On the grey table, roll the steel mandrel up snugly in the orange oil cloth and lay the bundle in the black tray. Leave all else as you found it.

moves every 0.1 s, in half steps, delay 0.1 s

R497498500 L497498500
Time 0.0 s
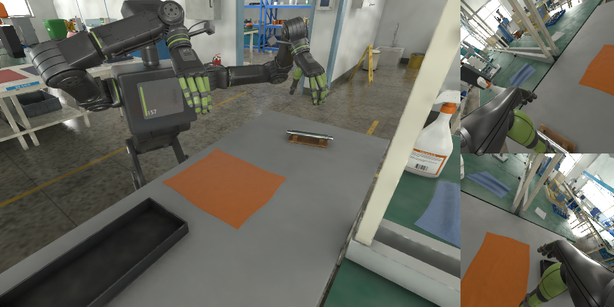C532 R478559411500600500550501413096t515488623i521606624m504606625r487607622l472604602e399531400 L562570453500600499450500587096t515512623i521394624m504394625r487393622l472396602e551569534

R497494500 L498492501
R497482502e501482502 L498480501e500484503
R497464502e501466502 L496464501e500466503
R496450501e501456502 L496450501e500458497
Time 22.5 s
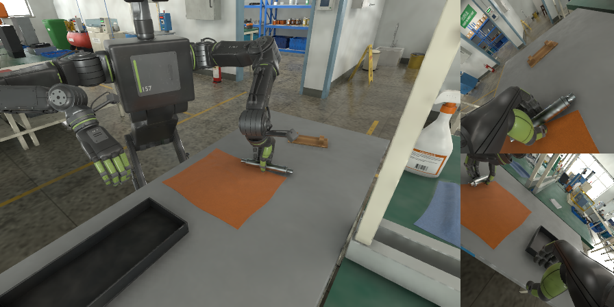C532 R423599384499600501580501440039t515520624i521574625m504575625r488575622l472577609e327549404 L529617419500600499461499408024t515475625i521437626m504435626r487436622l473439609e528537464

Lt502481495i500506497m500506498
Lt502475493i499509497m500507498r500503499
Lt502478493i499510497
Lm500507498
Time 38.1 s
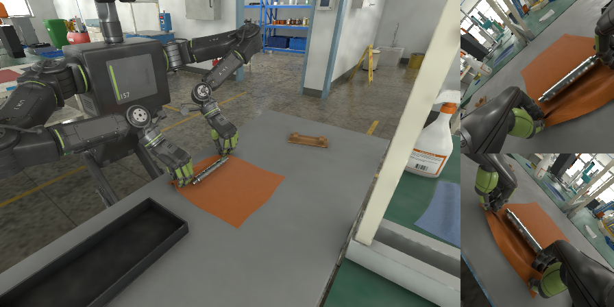C532 R461618403500600500596500472018t515528624i521560626m504561625r488562622l472563609e383562355 L493617439500600500422500562001t515463625i521448626m504446625r487448622l472442609e518532505

R502506499t500505500i500493500m500495500r500495500l501495500 L503506500t500498500m500505500l500504500
R504506499t500505500i500493499m500495500r500495500l501495500 Lt500499499m500505500r500502500l500504500
R504508499t500505500i500492499m500494500r500495500l500495500 Lt501489497m500502499l500506500
R503506500t500505500i500493498m500494500r500495500l500495500 L500506503t503475491i499510496m501504497
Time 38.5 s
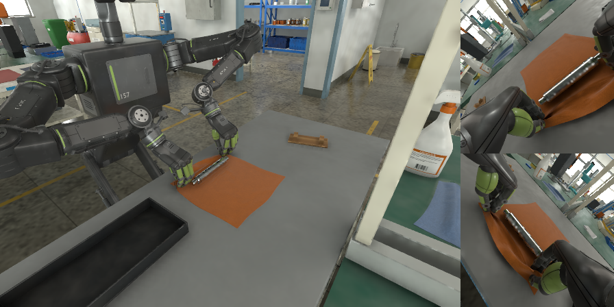C532 R462618402500600500596500472004t514534624i521552626m504554625r488555622l473557609e383562355 L493617439500600500422500562000t514464625i521451625m504451625r487453621l472448609e518531505

R502506499t501505500m500495500r500495500l500495500 Lt505464484i498516493m501506496
Rt501506500m500495500r500495500l500495500 Lt505462481i497519491m501508495
Rt501507500r500495500l500495500 Lm501509495
Rt502515495i499494498m501496498 Lt505463481
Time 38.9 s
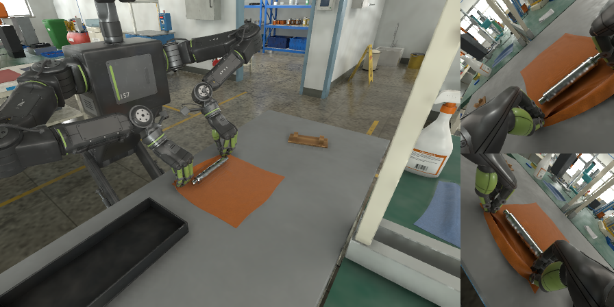C532 R462618402499600500596501472000t514536626i521549625m503548626r488549622l472550609e384562355 L493617439500600500422500562000t514460625i522450625m504449625r487453621l472451609e518531505

Rt504529488i498486494m501492496 Li497519491m500510495
Rt505538480i497479490m502489494
Lm500511495
R498502501 L501502502i497520490
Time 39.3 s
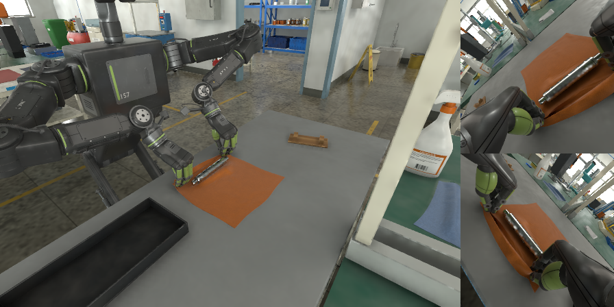C532 R462618402499600500596501472000t514539625i522549625m502547625r488547622l472548609e384562355 L493617439500600500422500562000t514459625i521450625m503449625r487453621l472451609e518531505

R499494498 L501494502
R500486497 L503488500
R500480497 L503482500
R500482500 L500480500
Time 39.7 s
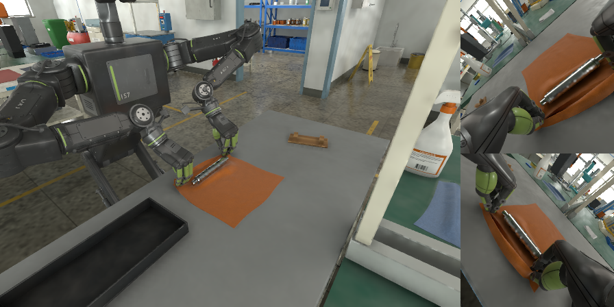C532 R463616402499600500596501472000t514539625i522549625m502547625r488547622l472548609e384561355 L494615439499600501422499562000t514457624i522450625m504448626r487453621l472451609e518530506

L498488501
hold
R498498501
hold
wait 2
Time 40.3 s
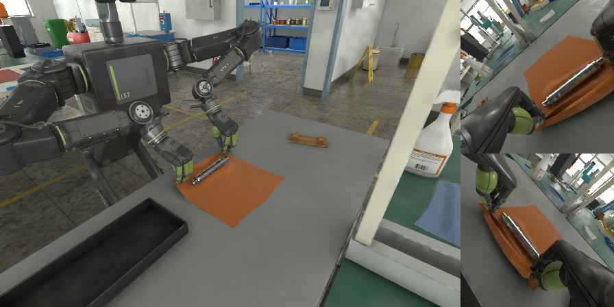C532 R463615402499600500596501472000t514539625i522549625m502547625r488547622l472548609e384560355 L494614439499600500422499562000t514457624i522450626m504448626r487453621l472451609e517529507

L498498501
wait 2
R500492497501500502500 L502492499501500502500
R504486495502500503500 L505486497502500503500
R509476489503500505500 L513478494505500504500
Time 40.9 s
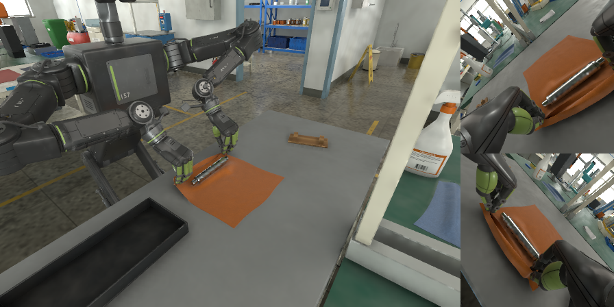C532 R463614402499600501596502472000t514539625i522549625m502547625r488547622l472548609e384560355 L494613438499600501422499562000t514457624i522450626m504448626r487453621l472451609e517529507

R514470485506500508500 L519472492507500507500
R519472479507500510500 L524474486509500509500
R524480476507500510500 L529480482507500510500e493480505
R528488473507500510500 L534488479507500510500
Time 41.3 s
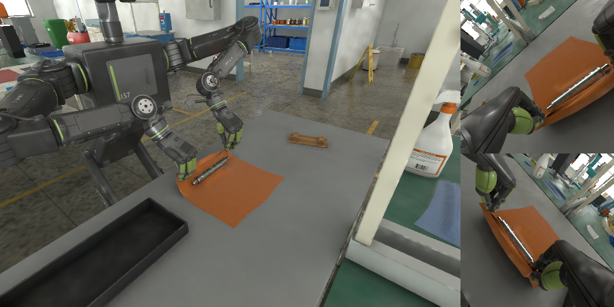C532 R466609399493600505596508472000t514539625i522549625m502547625r488547622l472548609e386556355 L497609436494600505422492562000t515456624i522450626m504448627r487453621l472451609e517525509

R531494471509500509500 L534494476509500509500
R533500470509500509500 L536500475509500509500
R533504470507500510500 L536504475509500509500
R533506470508500511500 L536506475507500510500
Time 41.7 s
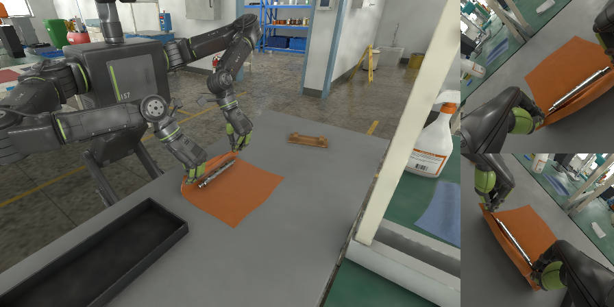C532 R474608392486598512595517473000t514539624i522550625m502547625r488547622l472548609e391554356 L505607430486598512423481561000t515456624i522450626m504448627r487453621l472451609e516524506

R534508471508500511500 L536508475508500511500
R532512473509500513500 L534512476511500512500
R529516472509500513500 L533516477511500512500
R528520473509500513500 L531520478510500510500e497518465
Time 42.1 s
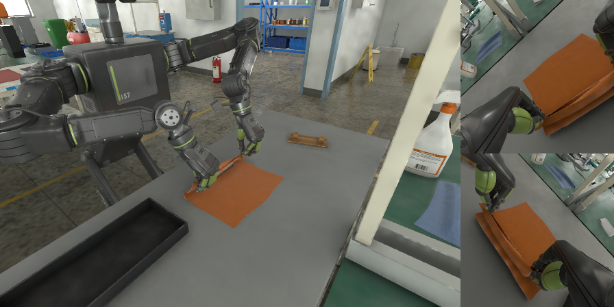C532 R480610387478596518593526474000t514539624i522550626m502547625r488547622l472548609e396555357 L511609425478596517425472560000t515456624i522450626m504448627r487453621l472451609e516527503

R526522477508500511500 L526522482510500510500
R517518486505500507500 L518518487507500507500
R509512491502500503500t505534482l500501500 L511512492i497520490
R504506495t503525488i498487494m502496496r499504500l499505500 L505506497t504477488i498511495m501506495r500496501l499496501
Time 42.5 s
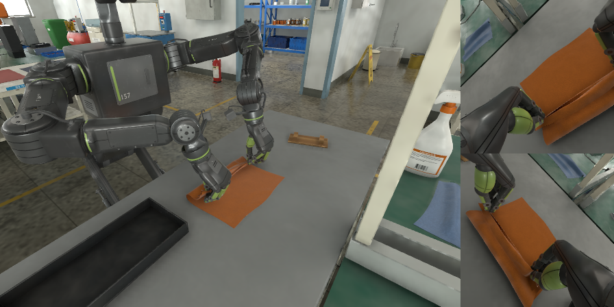C532 R486614383470593524591535476000t515540624i522550626m502547626r488547622l472548609e403557361 L517614420470593523427462557000t514456624i522450626m504448627r487453621l472451609e516531496

R502502496t501505497i499503500m501508499r499509500l499512501 L502500499500502500500t501498498i499498499m500496498r500489501l500492501
R502500496t500491500i498507499m500514500r500515500l500514500 L504498499t501514501i500489501m500489500r500485501l500485500
Rt499486501i497513499m501516501r501511500l501513500 L504498499t500517501i500486500m500489499r500490500l500488500
R502498499t500485502i498513499m501512501r501509500l501507499 L502498499i500490500r500492499l500495499
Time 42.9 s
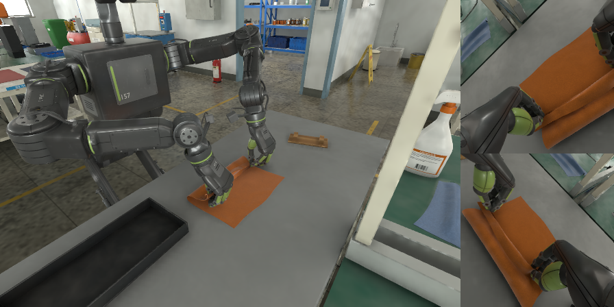C532 R487615382470592524590536476003t515538623i521555625m503557625r487558622l472561610e404557361 L518614420470592524428462558004t515461624i521444626m504441626r487441622l472440609e516532495

R502496499t500493501i500508500m501505500r500505500l501504500 L500498497t500506500i500495499m500497499l500495500
R502490499499500498500t500499500i500502500 L500492497499500498500
R503484498497500495500l500501500 L502486499497500495500
R503476498493500493500i500499500 L503476498494500492500r500499500
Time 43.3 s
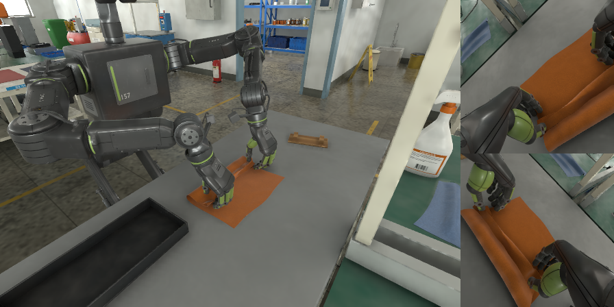C532 R487615381470593524590535476022t515528624i521566625m504565625r488565622l473567609e404557361 L519614419471593524428462558020t515471624i521436625m504435625r487436621l472434609e516532495

R503470498491500491500 L505470497493500490500
R502466499491500487500 L502464499488498486500
R498464501488500484500 L498464501486500483500
R497468502487500485500 L497470502487500485500
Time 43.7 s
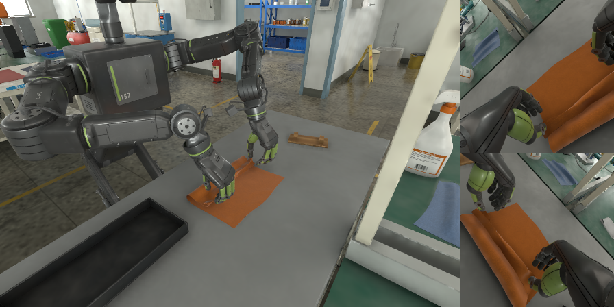C532 R489609380477596518593527474021t515529624i521565625m504565625r488565622l472567609e402554360 L520608418478596518425471560020t515471624i521436625m504435625r487435621l472433609e516528498

R497476502489500488500 L497478502492500489500e496480508
R498488501495500493500 L498488501
L497494500499500498500
hold
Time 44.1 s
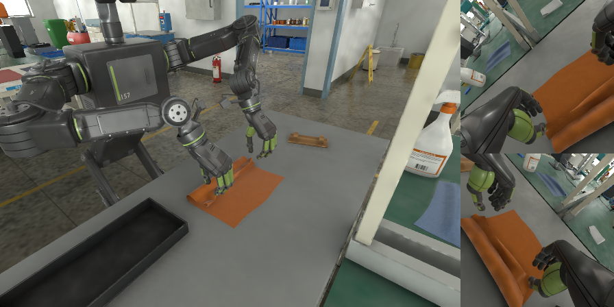C532 R489604380485598511595517473021t515529624i521565625m504565625r488565622l472567609e399552358 L520604418486598512423482561020t515471624i521436625m504435625r487435621l472433609e515524500

hold
Li500499500m500500501
Lt515495500i500489502m500495502r500499501
Lt539477492i502459498m500474505r499487503l499495500
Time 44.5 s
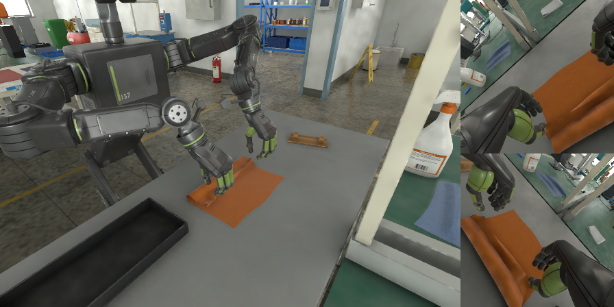C532 R489604380485598511595517473021t515529624i521565625m504565625r488565622l472567609e399552358 L520604418486598511423482561022t518470624i522433626m504434626r487435622l472433609e515524500

Lt549458477i504441487m500441498r497457500l495484499
Lt535445462i504440475m500430484r496441490l490464491
Lt504444456m501446478r496438474l489457482
Li501482486m501472482l492463478
